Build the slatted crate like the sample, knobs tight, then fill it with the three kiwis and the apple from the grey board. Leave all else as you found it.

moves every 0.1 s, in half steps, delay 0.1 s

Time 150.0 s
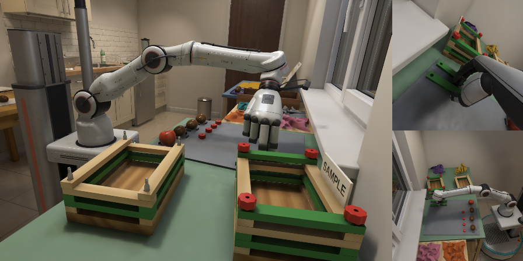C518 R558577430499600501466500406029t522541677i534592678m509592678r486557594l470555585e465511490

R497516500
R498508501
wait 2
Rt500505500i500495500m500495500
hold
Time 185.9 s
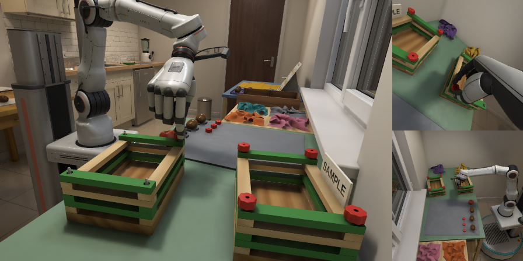C518 R490554410499600500473500404006t512548677i530588679m509563598r486559588l469558580e410472499

Ri496488497
Rt503499500i496499500
Rt501497500i499502500
Rt500495500i500504500
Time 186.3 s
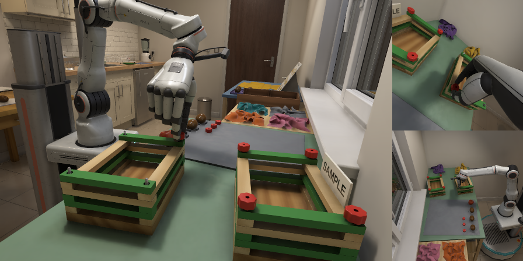C518 R490554410499600500473500404009t521546676i522590679m509563598r486559588l469558580e410472499

Rt497497499i503502499
Rt490500500i510500500
Rt484505500i515495500
Rt484509500i515492500
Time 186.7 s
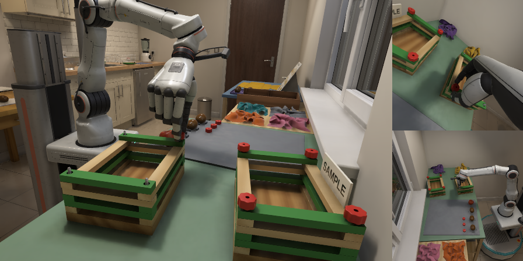C518 R491554410499600500473500404014t517542676i526593678m509563598r486559588l469558580e410472499

Rt491509500i508491499
Rt500510500i500491499
Rt508511499i495489498
Rt509511498i494490497
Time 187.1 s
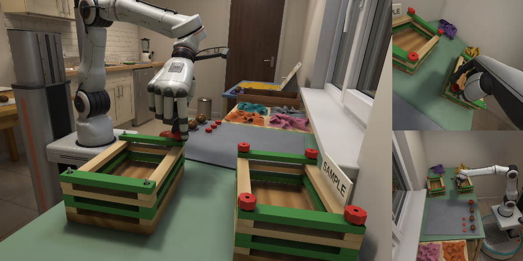C518 R491554410499600501473500404000t503552676i540583678m509563598r486559588l469558580e410472498

Rt510506500i496493498
Rt510505499i495494497
Rt511505499i494494497
Rt512506498i494494497
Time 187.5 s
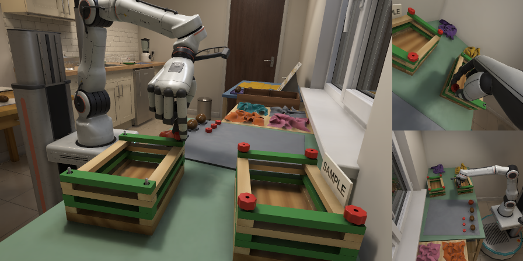C518 R491554410499600500473500404000t506553677i536583678m509563598r486559588l469558580e410472499

Rt512507498i493493497
Rt513508497i493492497
Rt512509497i493491497
Rt511510497i495489497
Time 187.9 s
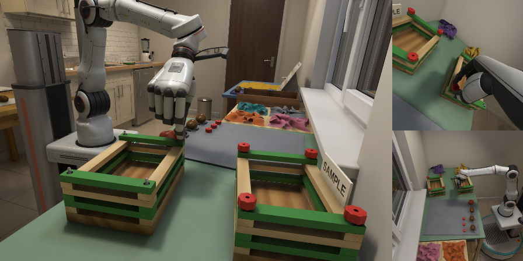C518 R491554410499600500473500404006t513548677i529588679m509563598r486559588l469558580e410472498

Rt509511497
Rt504498499i498501499
Rt502496499i499504499
Rt499496499i501503499
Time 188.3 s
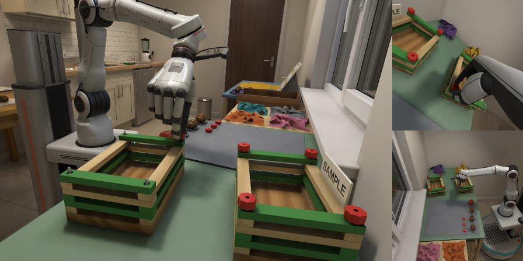C518 R490554410499600500473500404010t521546677i522591679m509563598r486559588l469558580e410472499

Rt493498500i507501500
Rt485503500i513497500
Rt483507500i516492500
Rt488509500i511491500
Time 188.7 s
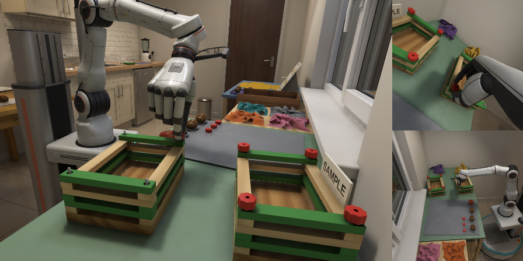C518 R491554410499600500473500404014t514543676i529593678m509563598r486559588l469558580e410472499

Rt497509500i503491499
Rt505511499i497490498
Rt509511499i494489498
Rt510507500i495492498
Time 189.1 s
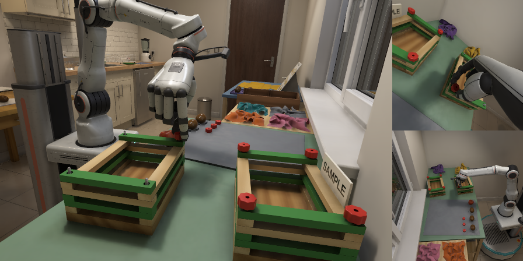C518 R491554410499600501473500404000t504553676i539583678m509563598r486559588l469558580e410472498

Ri495492498
Rt511506499i495493497
Rt512506498i494493497
Rt513506497i493493496
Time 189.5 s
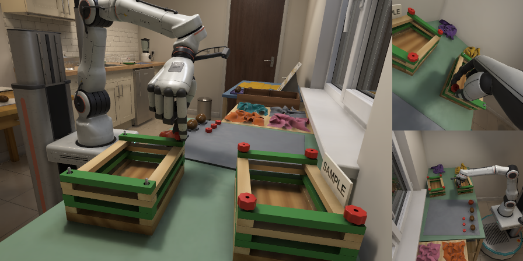C518 R491554410500600500473500404000t506552677i536584679m509563598r486559588l469558580e410472498

R498500501t513508497i492492496
Rt513509497i492491496
Rt512511497i494489497
hold
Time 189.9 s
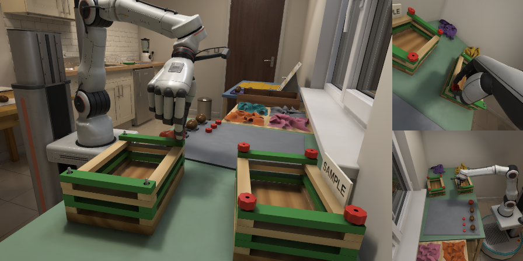C518 R491554410499600500473500404008t516547677i527590679m509563598r486559588l469558580e410472498

Rt503499500i498499500
Rt501496499i499502499
Rt500495499i500503499
Rt496497500i504502500
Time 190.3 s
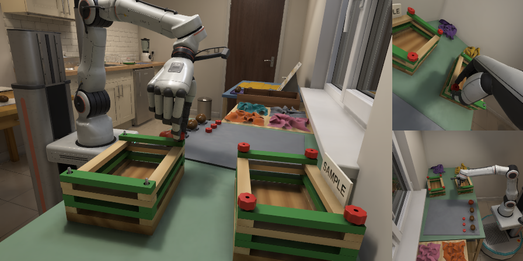C518 R490554410499600500473500404011t521545677i522591679m509563598r486559588l469558580e410472499

Rt488501500i511499500
Rt483506500i515494500
Rt485509500i514492500
Rt493509500i506492500
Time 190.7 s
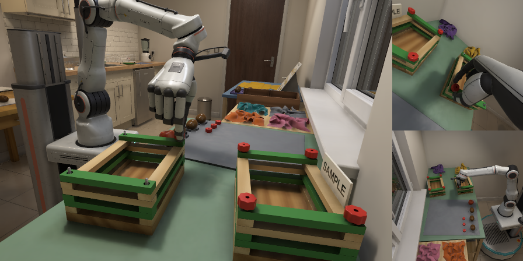C518 R491554410499600501473500404012t510544676i533591678m509563598r486559588l469558580e410472498

Rt502510499i499491498
Rt508512499i494488497
Rt510508500i495492498
hold
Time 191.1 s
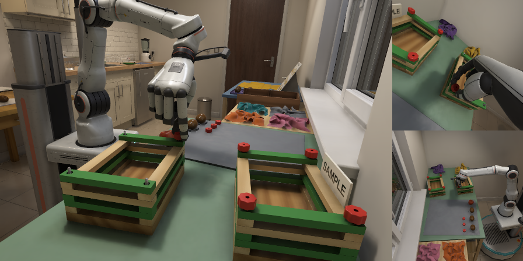C518 R491554410499600501473500404000t504554676i538582678m509563598r486559588l469558580e410472498

Rt511506499i496493498
Rt511506498i495493497
Rt512506498i493493497
Rt512507497i492493496
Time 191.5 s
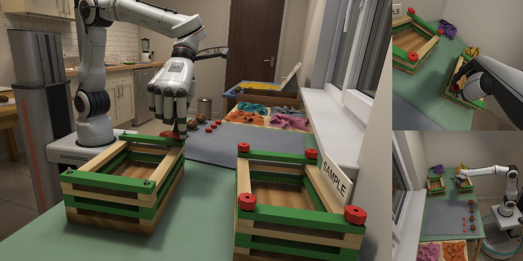C518 R491554410499600500473500404001t508551677i535584679m509563598r486559588l469558580e410472498

Rt513508497i493492497
Rt512510497i494491497
Rt510511497i495489497
Rt505500499i496500499
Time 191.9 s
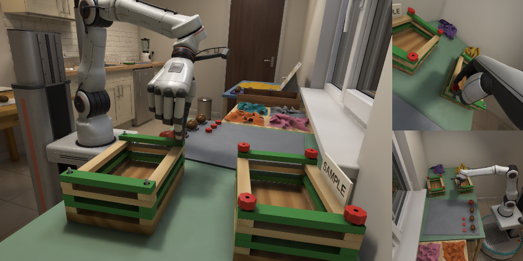C518 R491554410499600500473500404008t517547677i526589679m509563598r486559588l469558580e410472498

Rt502497499i498502499
Rt501495499i500504499
Rt498496500i502502500
Rt491499500i508500500
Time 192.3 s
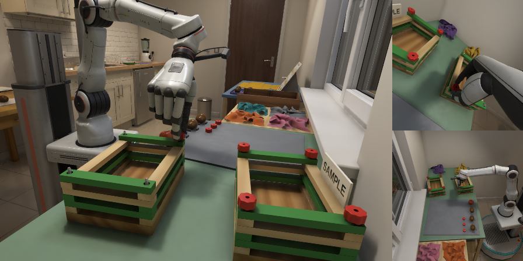C518 R491554410499600500473500404012t521544676i522592678m510563598r486559588l469558580e410472498

Rt485505500i514496500
Rt484509500i516492500
Rt490509500i510491500
Rt499509500i502491499
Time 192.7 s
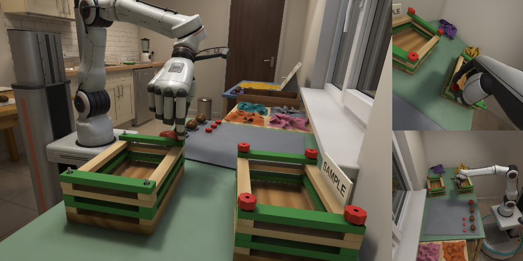C518 R491554410499600501473500404009t506546676i536590678m509563598r486559588l469558580e410472498

Rt506511499i495489498
Rt509511499i494489497
Rt509507500i495492498
Rt510506499i496493497
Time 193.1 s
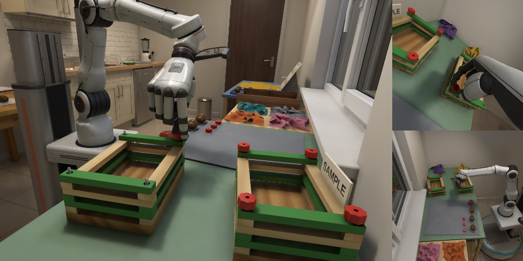C518 R491554410499600500473500404000t505554676i538582678m509563598r486559588l469558580e410472498

Rt511506498i495493497
Rt512506498i493493497
Rt513506498i492493497
Rt513508498i492492497
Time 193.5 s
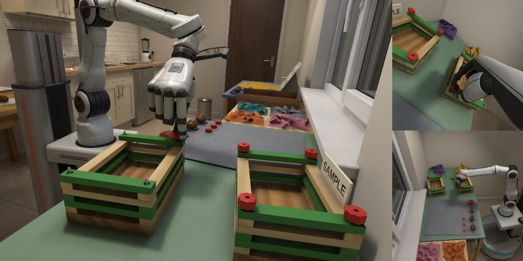C518 R491554410499600500473500404002t508551676i534585679m509563598r486559588l469558580e410472498

Rt513509497i493490497
Rt512511496i495489496
Ri497488496
Rt502499499i498500499
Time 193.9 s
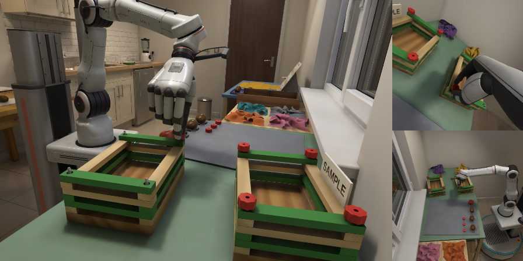C518 R491554410499600500473500404009t519546677i524590679m509563598r486559588l469558580e410472498

Rt500496500i499503500
Rt499496500i501503500
Rt494498500i506502500
Rt487502500i512498500
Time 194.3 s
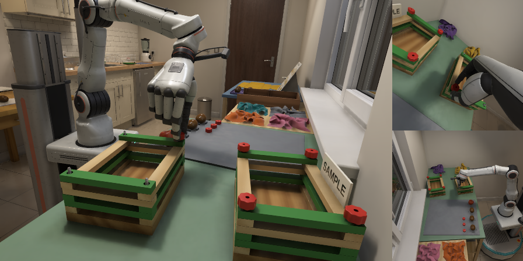C518 R491554410499600500473500404014t521543676i522593679m510563598r486559588l469558580e410472498

Rt483507500i516494500
Rt486509500i513492500
Rt495509499i505491499
Rt504510499i498490498
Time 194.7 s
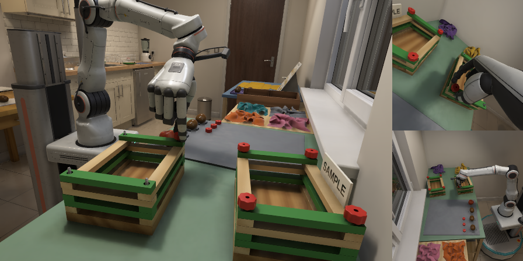C518 R491554410499600501473500404006t504548677i539588679m509563598r486559588l469558580e410472498

Rt509511499i494488497
Rt510507500i495492498
Ri495493498
Rt510506499i495494498
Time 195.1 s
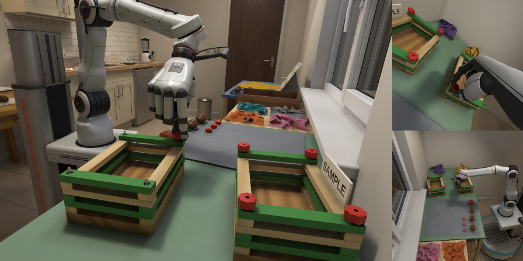C518 R491554410499600501473500404000t505553677i538582678m509563598r486559588l469558580e410472498

Rt511506498i494494497
Rt512507498i493494497
Rt513507497i493493496
R498500501t512509497i493491497
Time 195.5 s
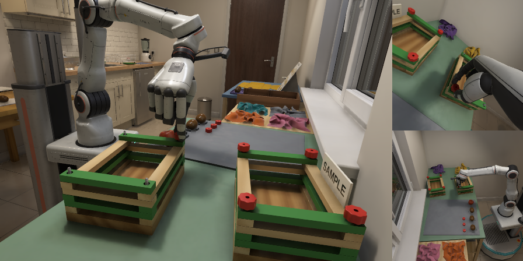C518 R491554410499600500473500404004t510550677i532586679m509563598r486559588l469558580e410472498

Rt511510497i494490497
Rt510511497i496489497
Rt504499499i497500499
Rt502497499i498502499
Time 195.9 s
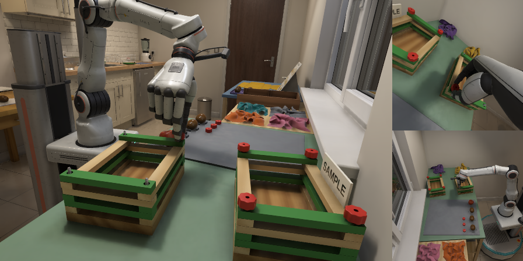C518 R491554410499600500473500404008t519547677i523590679m509563598r486559588l469558580e410472498

Rt501495499i499504499
Rt497497500i503502500
Rt490500500i510499500
Rt484505500i515495500
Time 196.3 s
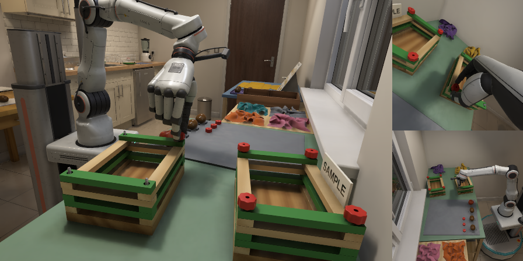C518 R491554410499600501473500404015t521542676i522593678m510563598r486559588l469558580e410472498

Rt484509500i515492500
Rt491509500i508492500
Rt500510500i500491499
Rt507511499i495489498
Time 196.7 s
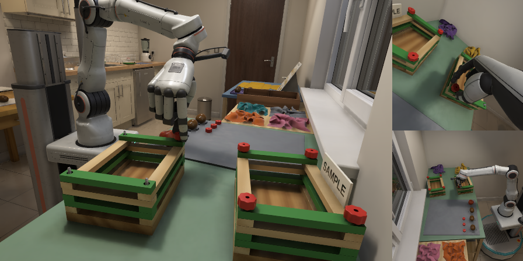C518 R491554410499600501473500404003t502550676i540586678m509563598r486559588l469558580e410472498

Rt509511499i494489497
Rt510506500i496492498
Rt510506499i495493497
Rt511506498i494493497
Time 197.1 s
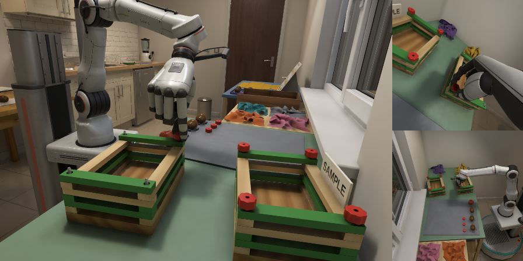C518 R491554410499600500473500404000t505554677i537583678m509563598r486559588l469558580e410472498

Rt512506498i493493497
Rt513506498i493493497
Rt514508497i493492496
Rt514510497i494490497
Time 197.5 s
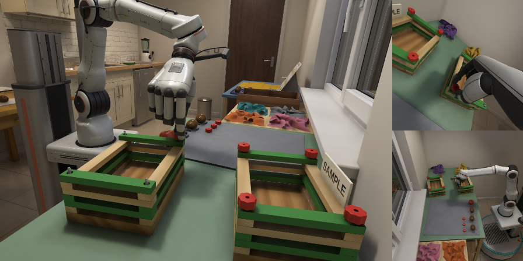C518 R491554410499600500473500404005t510549677i531587679m509563598r486559588l469558580e410472498

Rt512511497i495489497
Ri497488497
Rt502498499i498500499
Rt500495499i499503499
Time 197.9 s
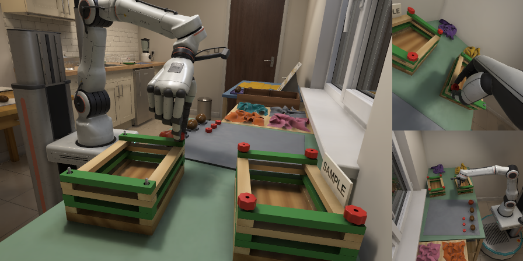C518 R490554410499600500473500404009t521546677i522590679m509563598r486559588l469558580e410472499

Rt498496499i501503499
Rt493498500i507501500
Rt486503500i513497500
Rt483508500i516493500
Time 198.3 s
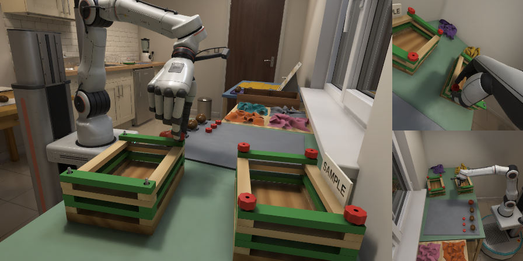C518 R491554410499600500473500404015t519542676i524593678m509563598r486559588l469558580e410472498

Rt488510500i512491500
Rt497510500i504491500
Rt505511499i496490498
Rt509511499i494489497
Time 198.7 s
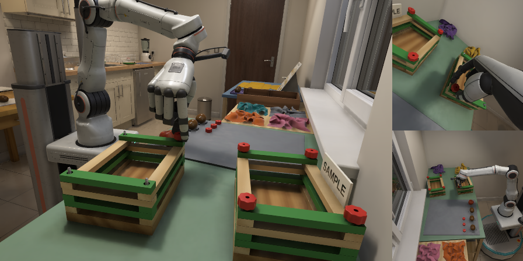C518 R491554410499600501473500404001t503552676i541584678m509563598r486559588l469558580e410472498

Rt510507500i495493498
hold
Rt511506499i495494498
Rt511506498i494494497
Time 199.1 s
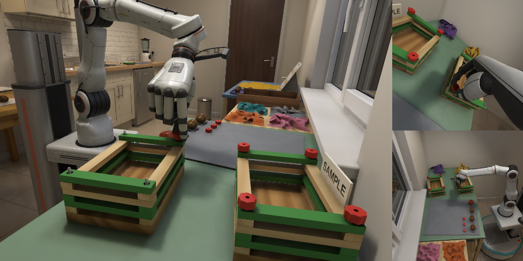C518 R491554410499600500473500404000t506553677i537583679m509563598r486559588l469558580e410472498

Rt512506497i492493496
Rt513507497i493492496
Rt512509497i493491497
Rt511510497i494490497
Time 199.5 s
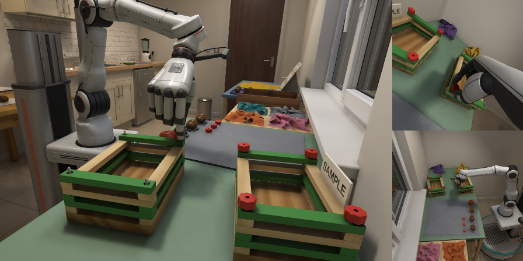C518 R491554410499600500473500404006t513548677i529588678m509563598r486559588l469558580e410472498

Rt510511497
Rt504499499i497500499
Rt502496499i499503499
Rt500496499i500504499
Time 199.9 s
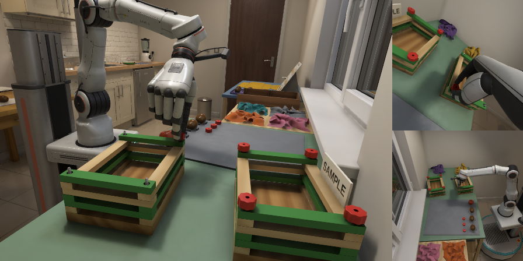C518 R491554410499600500473500404009t521546677i522590679m509563598r486559588l469558580e410472498

Rt495497500i504502500
Rt488501500i511499500
Rt483506500i515494500
Rt485509500i514491500
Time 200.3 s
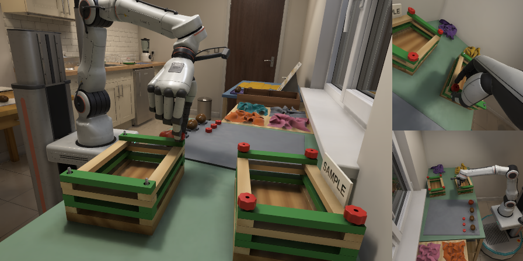C518 R491554410499600500473500404015t516542676i527593678m509563598r486559588l469558580e410472498

Rt493509500i507491500
Rt502510500i499490499
Rt509511499i495489498
Rt511507500i495492498
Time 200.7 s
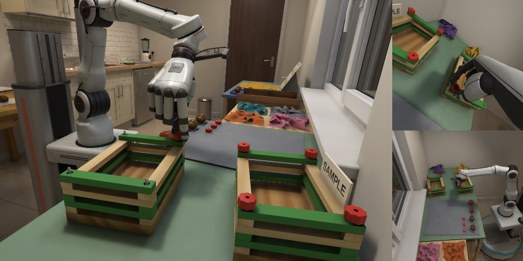C518 R491554410499600501473500404000t503553676i540583678m509563598r486559588l469558580e410472498

Ri495493497
Rt510506499i495493497
Rt511506498i494493497
Rt512506498i493493497
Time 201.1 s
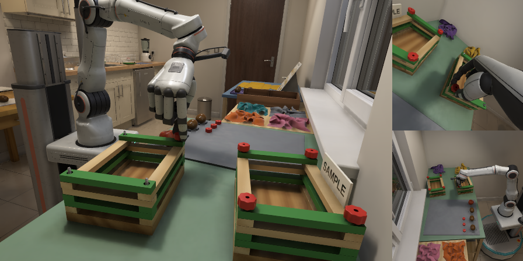C518 R491554410499600500473500404000t506553677i536584679m509563598r486559588l469558580e410472498

Rt513507497i492492496
Rt514508497i493491496
Rt513510497i494490497
Rt510512497i495488497
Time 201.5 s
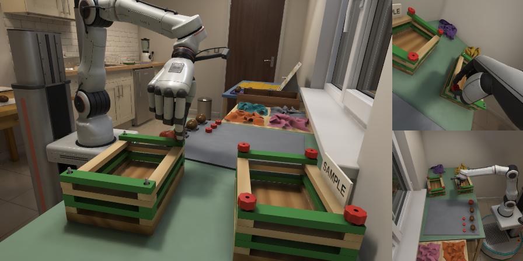C518 R491554410499600500473500404008t514547677i528589679m509563598r486559588l469558580e410472498

Rt504500500i496499500
Rt501498499i498501499
Rt500495499i500503499
Rt498497499i502502499
